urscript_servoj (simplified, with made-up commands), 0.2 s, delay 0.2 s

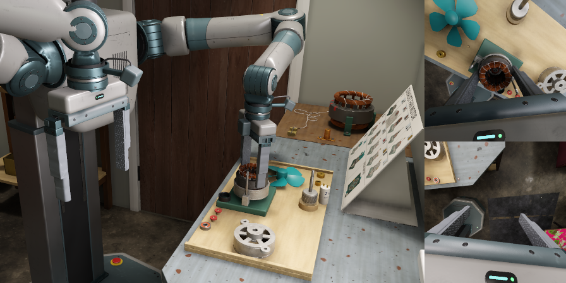R joints -25 123 31 123 -63 77 -135, 457 -376 263, 0 0 -100, 0 -100 0, 128. L joints 100 30 -107 115 -87 75 -44, 529 108 89, 0 0 -100, 80 -60 0, 85. Torso joints 648. Base. Camera 993 -867 635, -48 79 -39, 84 53 4
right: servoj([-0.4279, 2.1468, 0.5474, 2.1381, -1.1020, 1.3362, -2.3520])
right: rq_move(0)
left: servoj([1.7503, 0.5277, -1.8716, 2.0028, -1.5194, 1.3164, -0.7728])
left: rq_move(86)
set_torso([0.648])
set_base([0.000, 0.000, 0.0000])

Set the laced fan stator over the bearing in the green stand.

right: servoj([-0.4305, 2.1509, 0.5500, 2.1306, -1.0971, 1.3383, -2.3566])
left: servoj([1.7301, 0.5255, -1.8940, 1.9967, -1.5462, 1.2925, -0.7729])
left: rq_move(106)
set_torso([0.646])
set_base([0.000, 0.000, -0.0003])
